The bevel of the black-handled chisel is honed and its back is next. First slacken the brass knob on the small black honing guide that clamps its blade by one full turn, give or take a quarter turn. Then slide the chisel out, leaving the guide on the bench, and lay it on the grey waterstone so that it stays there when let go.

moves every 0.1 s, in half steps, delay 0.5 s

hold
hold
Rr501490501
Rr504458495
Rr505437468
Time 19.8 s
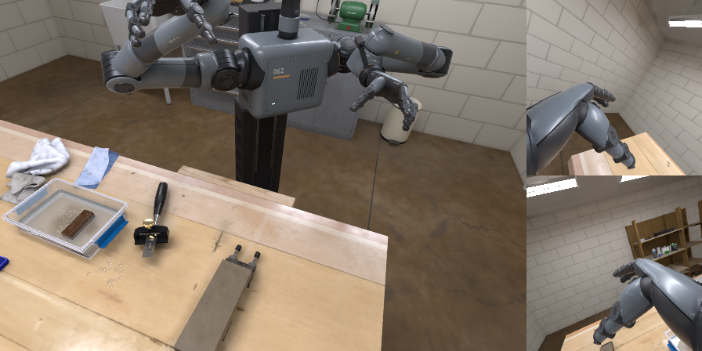C542 R468542378535546418419471449096t517487622i529606624m506607625r482607621e410592447 L574587400454533418417515553096t517513622i529394624m506393625r482393621e650592495

Rr504448448
Rr501476454
Rr500496476
Rr500500492
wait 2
Lr501511502
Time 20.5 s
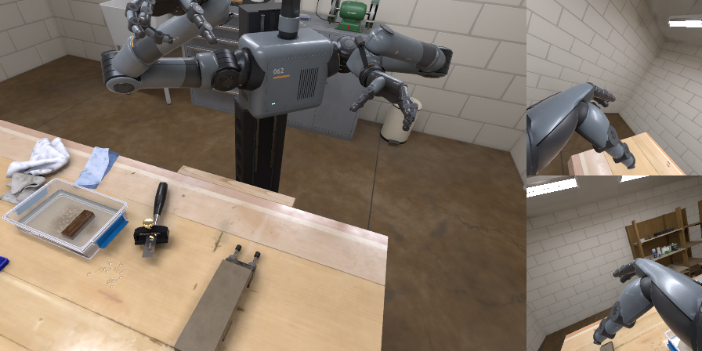C542 R468542378535546418419471449096t517487622i529606624m506607625r487544592e410592447 L574587400454533418417515553096t517513622i529394624m506393625r482393621e650592495

Lr504542495
Lr505563468
Lr504552450
Lr501525456
hold
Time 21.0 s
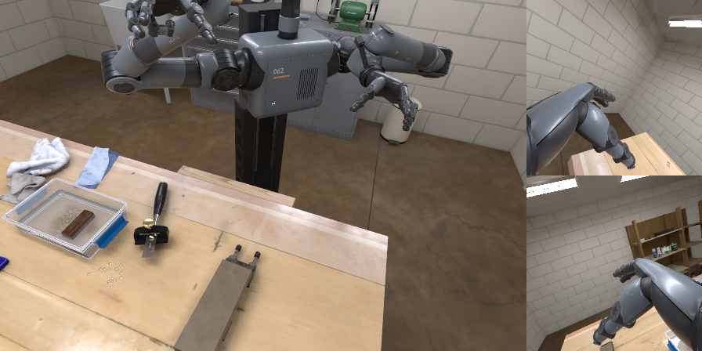C542 R468542378535546418419471449096t517487622i529606624m506607625r487540567e410592447 L574587400454533418417515553096t517513622i529394624m506393625r482393621e650592495

Lr500501493
Rt500501500 Lr500499495
R497506492501500502500t500506502i499494501m500494500 L486506498504494505500t500494502i499506501m500506500
R494516482505498504500t500511502i499489501m500488500 L466516496511486514500t500489502i499511501m500512500
R488528469510496507500t500514502i499489501m500488500 L445526491519478521500t500488502i499511501m500512500
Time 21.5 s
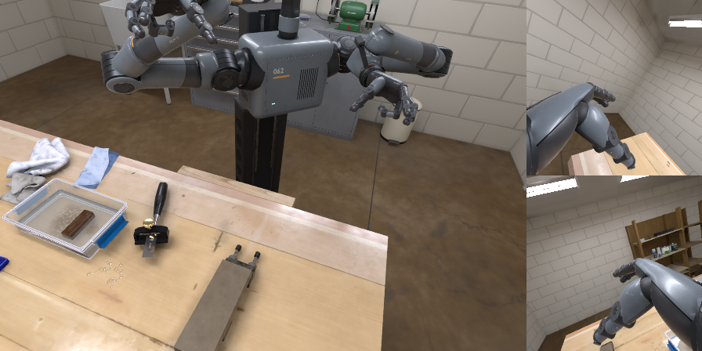C542 R468542378535546418419471449096t517487622i529606624m506607625r487540567e410592447 L574587400454533418417515553096t517513622i529394624m506393625r487460574e650592495

R481538459515496509500t500511500i499488500m500488500 L426536489525470526500t500488500i499512500m500512500e425490363
R477546457516494511500t500509499i499490500m500489500 L413540489530464532500t500491499i499510500m500511500e402458363
R476552458516494511500t500507499i500496500m500495500 L409542489532462536500t500492499i500504500m500505500e389448381
R475554461516494511500i500497500m500496500 L410542491532460536500i500503500m500504500e383454403
R477556467515494513500t500504500i500498500r500500499 L414542493532460536500t500496500i500502500r500500499e388458427
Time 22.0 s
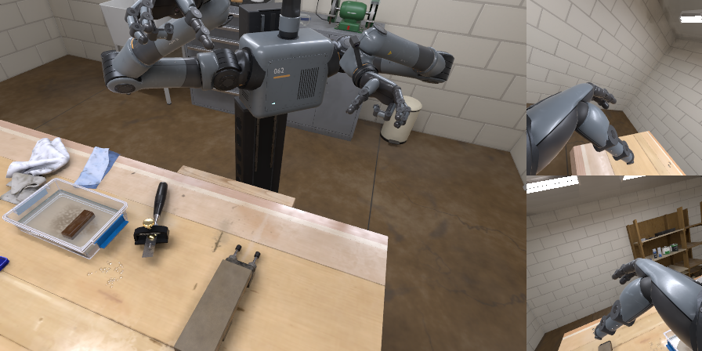C542 R467544376534549420420471448086t517495624i528597625m506599625r487540567e409593448 L569589400457535417412506547087t517505624i528403625m506402625r487460567e648593487

R477560470515494513500t500508501i500495500m500496500r500500497 L417542493534460537500t500492501i500505500m500505500r500500497e396464446
R476560473517494512500t500502500i500500499m500499500r500500499 L421542493534460537500t500498500i500500499m500501500r500500499e404474460
R476562475517494512500t500498500i500501500r500500501 L424540493534460537500t500502500i500499500r500500501e415482472
R477564480517494512500i500501500 L427538490532462538500i500499500e425482482
R476564485517494512500 L430538491532462538500e433484488
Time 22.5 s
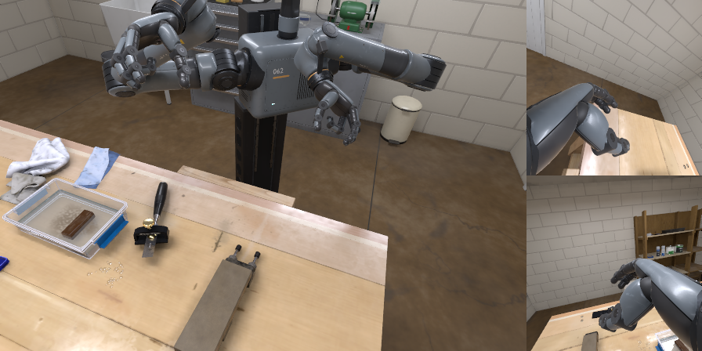C542 R461559365532564431426472439063t517508623i527587625m506587625r487540567e408597450 L546601397474548416406468510063t517493623i527413625m506413625r487460567e621585455

R477564490517494512500 L434538493532462538500e441488492
R477566493517494512500 L435538492533460540500e448494495
R476566495517494512500 L438536492532460541500e456500496
R479568499517492512500 L441536492530460540500e462518494
R481568502517494512500 L445534491530462540500e470542490
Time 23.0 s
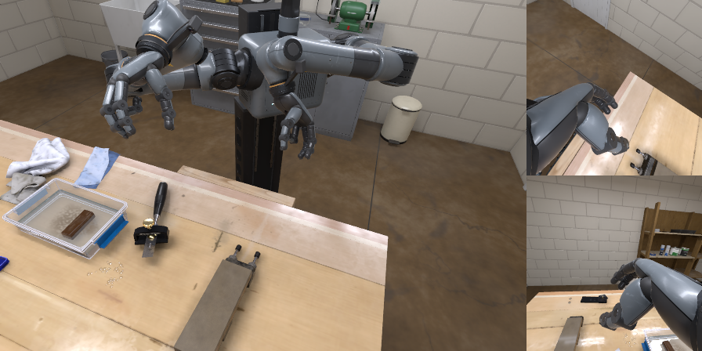C542 R454577358527578444433474430060t517509624i527586625m506585625r487540567e407602455 L525614395486567427428442462060t517491624i527414625m506415625r487460567e595577444

R481568505517494512500 L447536493532462541500e478554491
R482568506517494512500 L451538495532460541500e488548494
R483568511517494512500 L454536495530460540500e495534496
R485568514517494512500 L456536496530460540500e506530498
R487568515517494512500 L459534496530460540500e513534497
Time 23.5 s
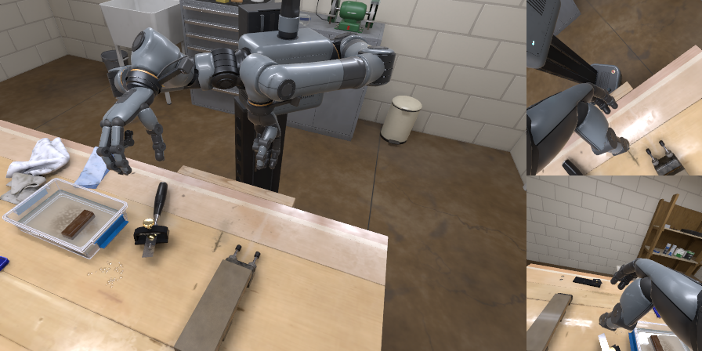C542 R447596358521589460441479422061t517508624i527585625m506586625r487540567e406606460 L507625394485582445473443423061t517492623i527415625m506415625r487460567e580577442

R489566516517494512500 L462534496530460540500e520536497
R495564516515494513500 L468534497529462538500e526540498
R498560517514494512500 L473530498525466536500
R498550514513496510500e498490507 L479524499522470531500
R501536512510498507500 L484518499517478525500
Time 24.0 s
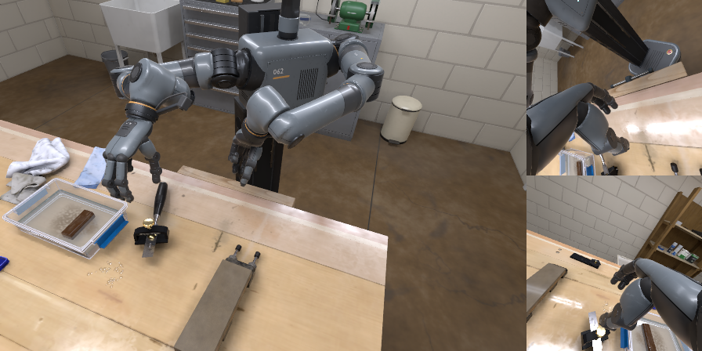C542 R442616361512596476448485416061t517508624i527585625m506586625r487540567e405608465 L493635394472589463524469408061t517492623i527415625m506415625r487460567e575588441

R502524509505498504500 L490512500509486515500
hold
L500500500501498502500
hold
Rt500501500m500499500
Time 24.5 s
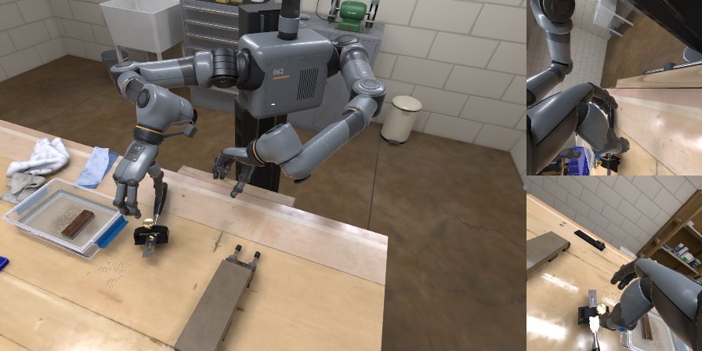C542 R440632365502599490453492412061t517508624i527585625m506586625r487540567e405606469 L484643394455586474557505418061t517492623i527415625m506415625r487460567e581600441

R498516497t500507500i499494500m500494500 L503500500
R490540493503502500500t500512500i499488500m500488500
R487554493t500512500i499488500m500488500
R490550493500502500500t500510500i499488500m500488500e502524506
R495540496t500509500i499488500m500488500e504528502
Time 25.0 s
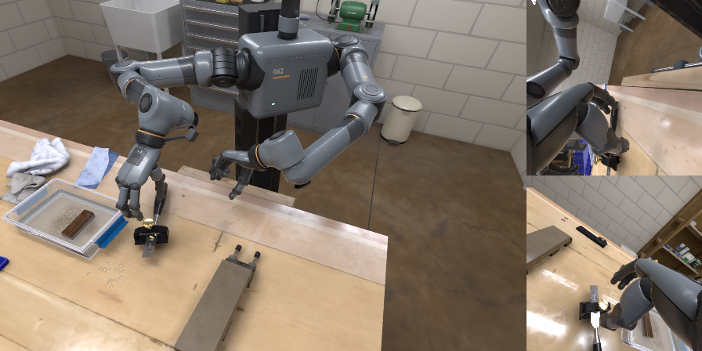C542 R440634366501600491454493411061t517508624i527585625m506586625r487540567e405606469 L483644394453584475560511421061t517492623i527415625m506415625r487460567e582604441

R500530497t500509500i499488500m500488500
R502518499t500510500m500489500
Rt500510500i500499500m500494500
Rt500505498i500495498m500498498 L500500500
Rt502516494i499490496m500493495r500500497
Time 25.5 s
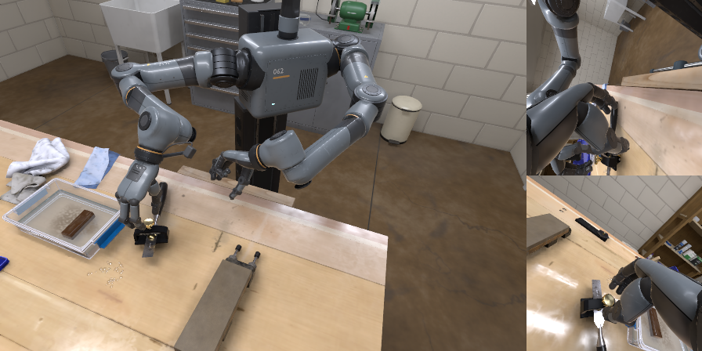C542 R438645364501600493453494412032t517522624i526570625m506570625r487540567e405608470 L483644394453584475560510421061t517492623i527415625m506415625r487460567e583604441

Rt503525490i499484494m500487493
Rt502519494i499488497m500491496r500500497
Ri499489497r500500497
Rr500500497
Rr500500497
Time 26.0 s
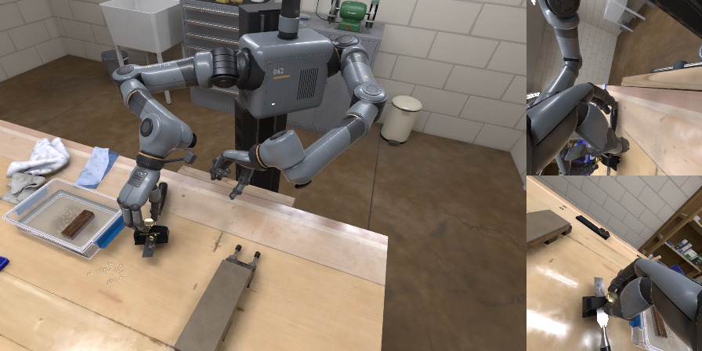C542 R438648364501600492453493412018t517528624i525563625m506562625r487540567e405610470 L483644394453584475560510421061t517492623i527415625m506415625r487460567e583604441

R500500500
R500498500500502500500r500500497 L497500500
R504494499500504500500 L493502500500496500500
R513492500500508500500 L487504500500488500500
R524492502500514500500t502522492i499487495m500491496r500501498 L483506501500484500500
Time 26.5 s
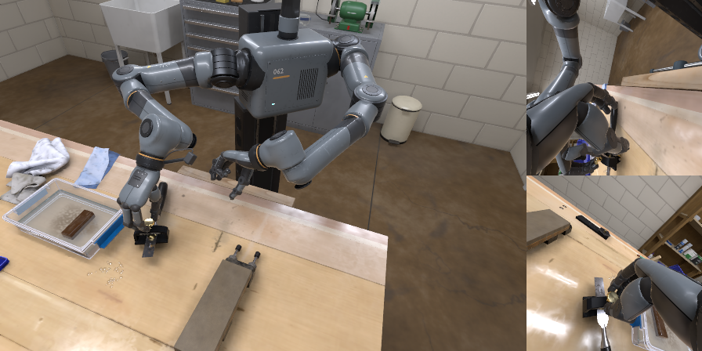C542 R438649364501600492453494412017t517528623i525562625m506561624r487540561e405610470 L483644394453584475560510421061t517492623i527415625m506415625r487460567e583604441

R536494500500520500500t503525491i499486495m500489495 L478506501498480501500
R546496500500528500500t505528489i499485494m500488494r500501499 L474508500498476501500
R553496500501532502500i499486495m500487494r500502499 L473514498500476500500
R553496500501534502500 L475516497500476500500
R548496501500532500500 L478518497498474501500
R540494502500526500500 L480522497498474501500
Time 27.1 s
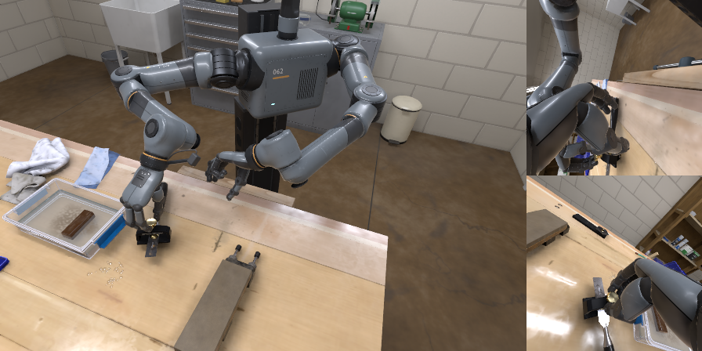C542 R441648364501600492447494416017t516528623i525562625m506561624r487540558e405609467 L480645394455585472566510426061t517492623i527415625m506415625r487460567e583604441

R530494502500520500500 L483522498498476501500
R518496501500514500500e517456469 L488520497500480500500
R511498501502508499500e512466483 L490520497500482500500
R506500501 L494518499498484501500
R501502502t507527489 L497510500498490501500
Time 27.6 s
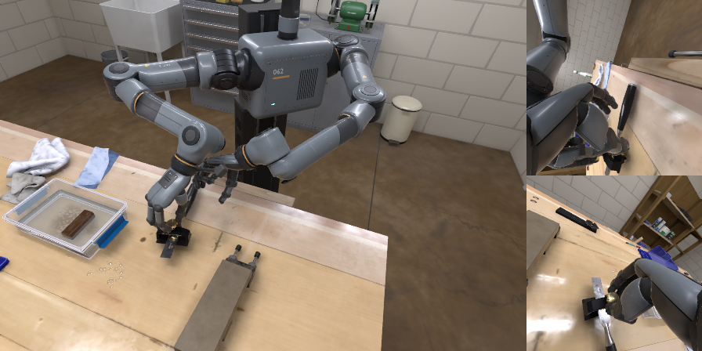C542 R454648364498600492425493434016t515529623i525561625m506561624r486543556e409599449 L473649392463584461582510443061t517492623i527415625m506415625r487460567e582604441

L500504500500496500500
hold
hold
hold
hold
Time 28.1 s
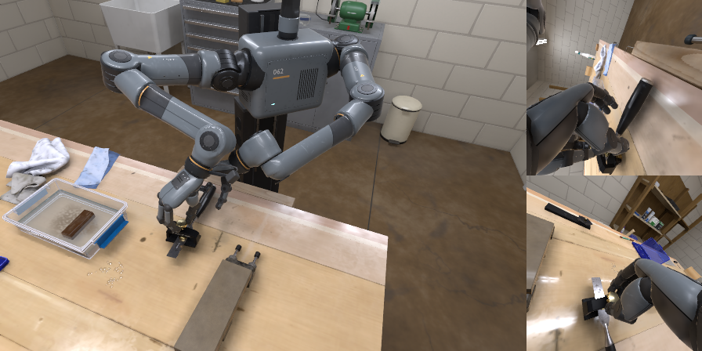C542 R459648364497600493418493443016t515529623i525562625m506561624r486543556e413588441 L470655391471584455591510460061t517492623i527415625m506415625r487460567e581603441

hold
R503502500
hold
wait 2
L488510494500492500500t500498500i500501500m500501500
L477520490500486500500t500493500i499507500m500507500e473488501
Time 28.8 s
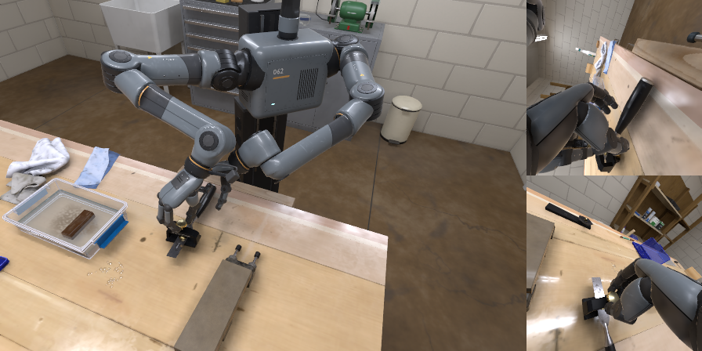C542 R459648364497600493418494443016t516529623i525562625m506561624r486543556e413589441 L470655391472584454592510462061t517492623i527415625m506415625r487460567e581602441

Re500500500 L479524489500486500500t500487500i499512500m500512500e470490500
L487522487500488500500t500488500i499512500m500512500e477498500
L494518489500490500500t500490500i499512500m500512500
L497512492t500491500i499512500m500512500
L499506496500496500500t500491500i499512500m500512500
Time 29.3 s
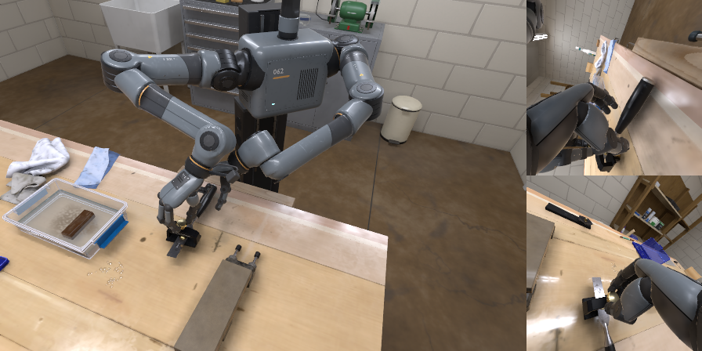C542 R459648364497600493418493443016t516529623i525562625m506561624r486543556e413588441 L469656390473584453593510464061t517492623i527415625m506415625r487460567e580602441

Lt500490500i499506500m500508500
L500500500t500490500i500498500m500506500
Lt500496498i500505498m500502498
Lt502485495i499511497m500507496r500500497
Lt503476490i499517494m500513493
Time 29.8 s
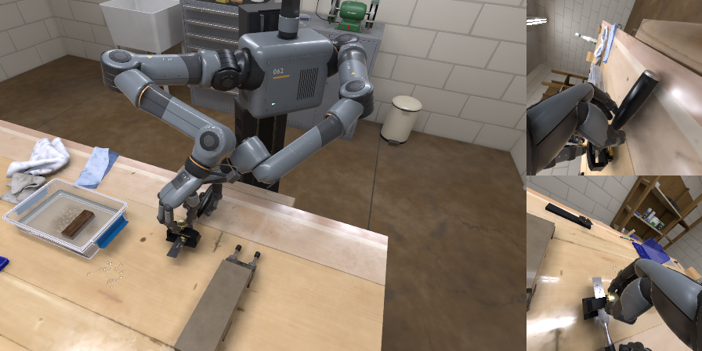C542 R459649364497600493418493443016t516529623i525562625m506561624r486543556e413588441 L465662388478584451596510474028t517477624i525432625m506432625r487460567e574601441

Lt504472489i499516494r500500497
Lt504471489i499517494m500513494r500500497
R503502500500494500500 Lr500500497
R504504499501458502500t505526490i499484494 Lm500513495r500500497
R504504499502420503500 Lr500500497
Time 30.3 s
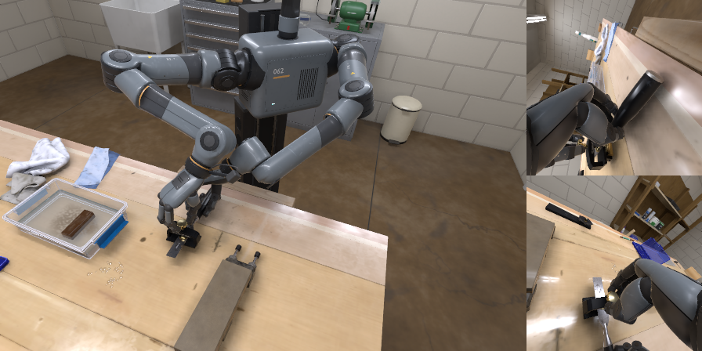C542 R459649364497600493418493443016t517529623i525562625m506561624r486543556e413588441 L466662387478584451596510475017t517472624i525437625m506439624r487460566e574601441

R498502501502406506500
R497502502502400509500t500527490m500491496 Lr500499497
R497502500502400509500
R499502498500400507500t497526490i498481493m500494497 Lt503473490m500511495
R499500498500402507500t496522492i498481493m500497499 Lr500499499
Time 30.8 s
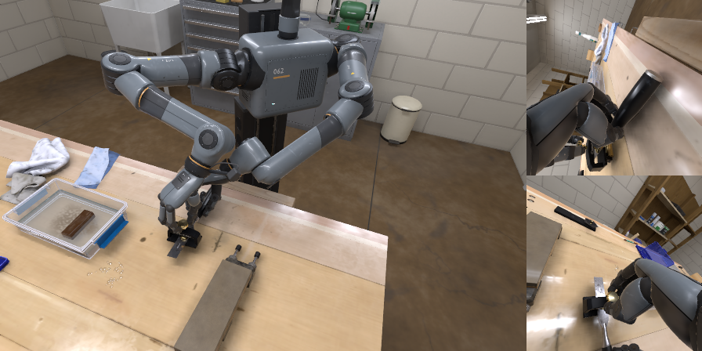C542 R460649364498600493427493432016t518529623i525562625m506560624r486543556e411594444 L466662387478584451596510475015t517471623i525438625m506441624r487459561e574601441

R500502500502402506500t496524491i498480493m500496499
R500502500502400506500m500495498
R497504500502400506500t497524491
R499500498502402506500t499525491i498478492m500490496
R500498500502402506500
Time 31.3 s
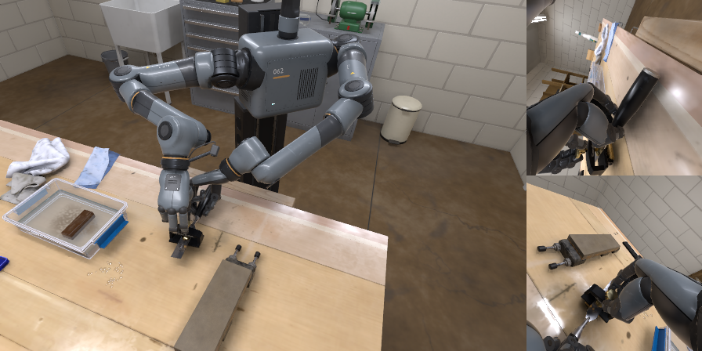C542 R459649364497600494510494401013t523530623i525564625m506556622r486543556e405608465 L465662388478584451596510475015t518471623i525438625m506441624r487458558e574601441

R500498500502402506500
R498498501503400508500t505524491i499482494
R497500500505402509500t505522492i499484494m500494497
R496500498503402508500i499485495m500495498
R494502499503414508500t504520493i499486495m500496498
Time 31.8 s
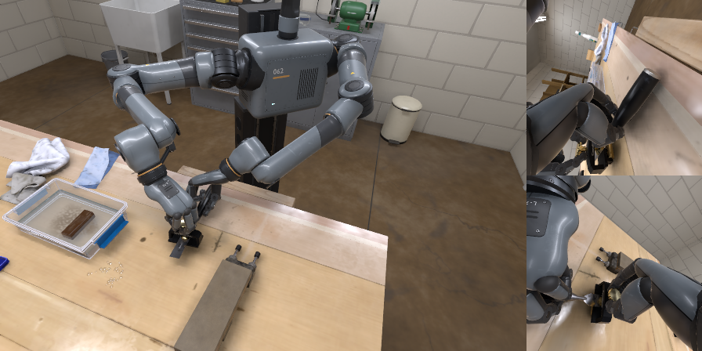C542 R459651364496600493586500449010t516533622i525562625m506557623r486543556e406605459 L465662387478584451596510475015t517471623i525438625m506441624r486458557e574601441

R497502500502452506500
R497502500500486503500t503519494m500497499
Rt503518494i499486495 Lt502474490m500510495
hold
Re502512499
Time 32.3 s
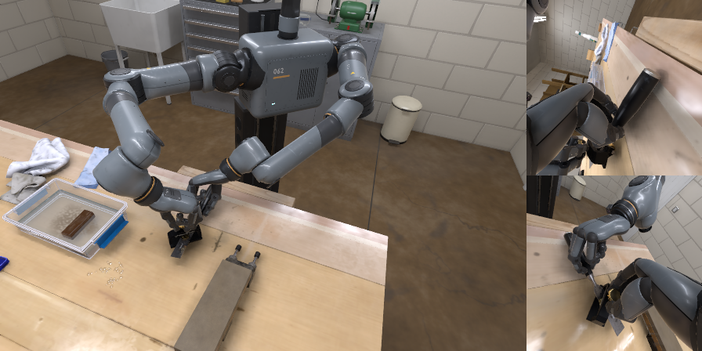C542 R459651364498600493591505540009t516532623i525560625m506555623r486543556e414600437 L466662387478584451596510475015t517471623i525438625m506441624r486458557e574601441

Rm500498499
R500500500500502500500t503517495e498494501 Lt503473490m500512495
R500500500498514501500
R500500500497532500500
R500500500498558497500
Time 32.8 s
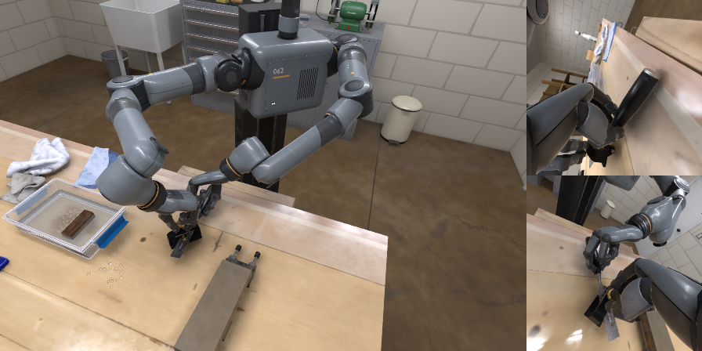C542 R459651364498600493581506559010t517532623i525561625m506555624r486543556e417601433 L465662388479584451596510475015t517471623i525438625m506441624r486458557e574601441

R503500500498578494500
R503502500498586494500
R500500500496580495500
R499500498498550497500
R499500498499518498500
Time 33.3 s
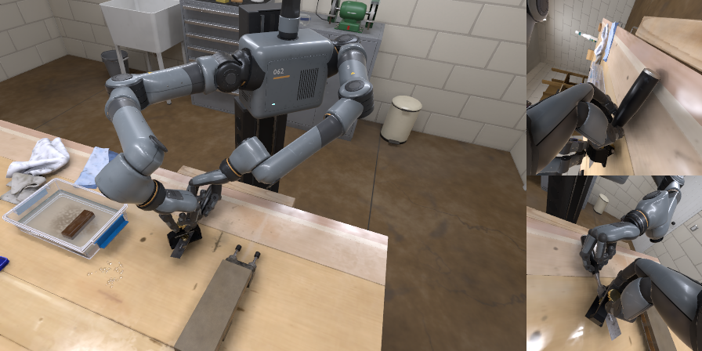C542 R459651364497600493587506548010t516531623i525560625m506555624r486543556e415600435 L466662387478584451596510475015t517471623i525438625m506440624r486458557e574601441

hold
hold
hold
Rt506518494i499488496m500498499
hold
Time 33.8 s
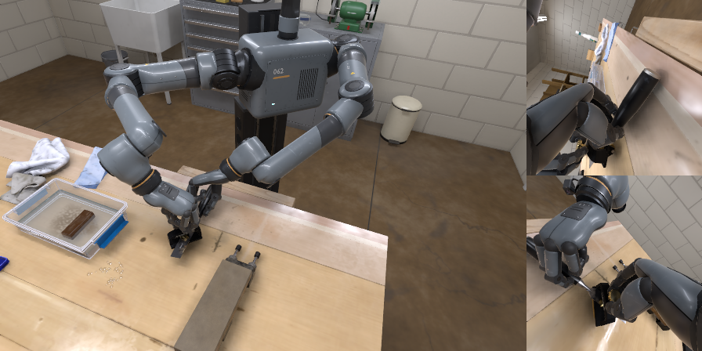C542 R459650364497600493598502483010t515531623i525559624m506555624r486543556e408601451 L466662388478584451596510475015t517471623i525438625m506441624r486458557e574601441

hold
Lt502474490m500510495
hold
R500498500
R502496499500504500500
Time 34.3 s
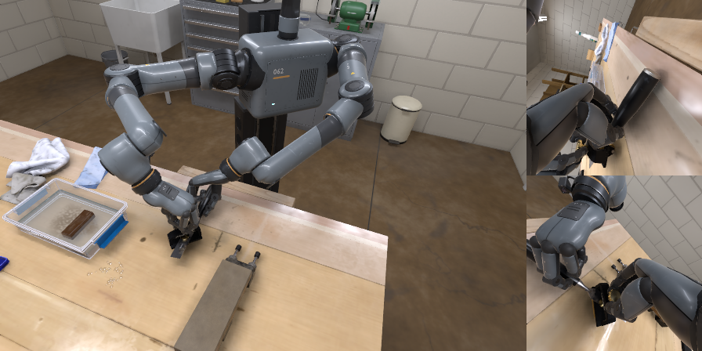C542 R459650364497600493598501481010t515531623i525559624m506555624r486543556e408602452 L466662387478584451596510475015t517471623i525438625m506441624r486458557e574601441

R502494499499512498500 Lt503472489i499518493
R500492500499520498500
R501492502499526498500
R503494500499528498500e495498519
R504494499499528498500
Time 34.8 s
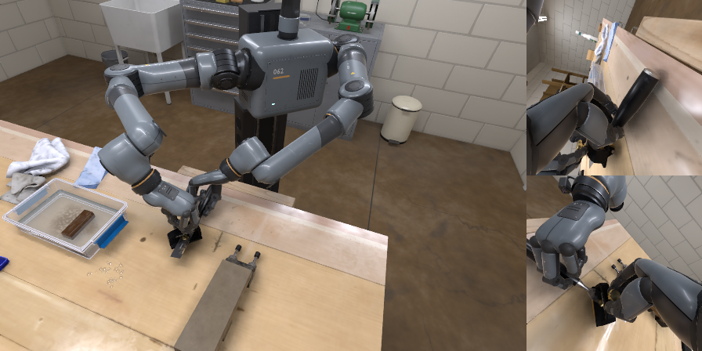C542 R459650364497600493598501481010t516531623i525559624m506555624r486543556e408602452 L465662387478584451596510475015t517471623i525438625m506441624r486458557e574601441

R504494499499528498500
R503494500498528497500
R503494500498528497500
R503494500499528498500
R503494500499528498500e497490515 L501502502500502500500
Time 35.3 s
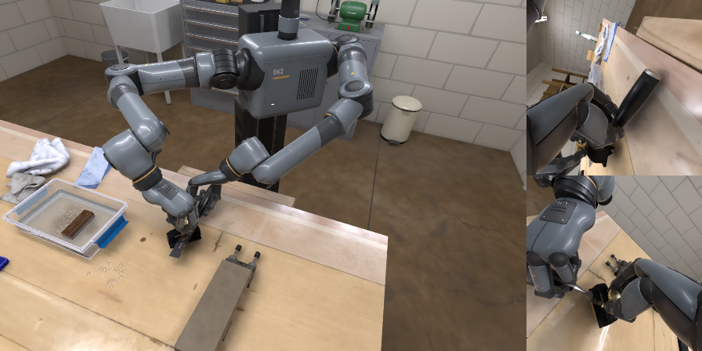C542 R459650364497600494593500463010t517532623i525560625m506556624r486543556e407602456 L465662387478584451596510475015t517471623i525438625m506441624r486458557e574601441

R504496499499528498500
R504496499499528498500
R503496500499520498500 L500502503
R501500502
R501502502500502500500
